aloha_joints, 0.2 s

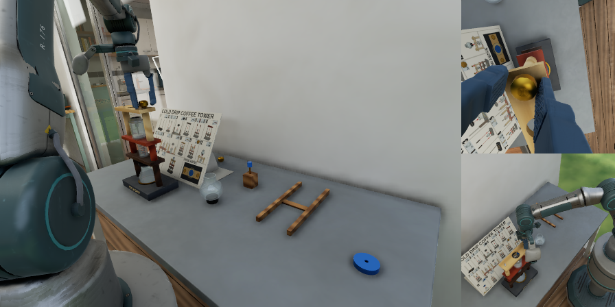R joints -38 24 82 0 74 -9, 484 355 335, 1 1 -100, -73 68 0, 38. Torso joints 84. Base. Camera -23 -320 423, 79 51 -34, 52 -85 -7
[-0.665, 0.410, 1.427, -0.002, 1.288, -0.158, 0.42, 0.084, 0.000, 0.000, 0.000]

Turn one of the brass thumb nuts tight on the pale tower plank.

[-0.657, 0.398, 1.447, 0.000, 1.291, -0.679, 0.42, 0.084, 0.000, 0.000, 0.000]
